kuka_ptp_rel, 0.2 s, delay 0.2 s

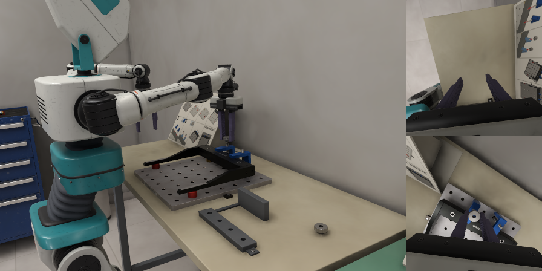R joints 97 -3 -92 39 -84 94 -157, 592 -18 984, 0 0 -100, 33 -94 0, 33. L joints 129 68 -123 117 -76 88 132, 388 325 996, 0 0 -100, 100 -5 0, 69. Torso joints 360. Base. Camera -185 -1121 1337, 50 83 -24, 85 -53 -5

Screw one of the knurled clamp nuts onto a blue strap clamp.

R: PTP_REL {A1 -0.02, A2 -0.11, A3 -0.02, A4 -0.12, A5 -0.01, A6 -0.02, A7 -0.01}
R: GRIP(0.4)
